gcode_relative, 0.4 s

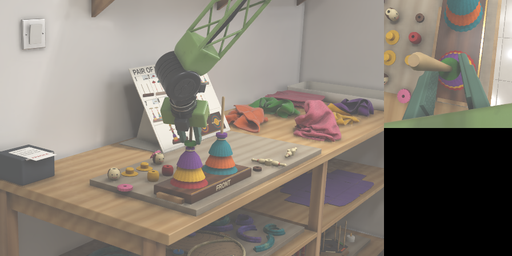R 1019 151 956, 21 -56 -80, -94 -34 0, 31. Camera 95 1469 1389, 56 -80 -24, -81 -58 3

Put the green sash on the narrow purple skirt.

G91 G1 X0.2 Y-0.1 Z-4.8 A0.0 B0.0 C0.0 S24.1
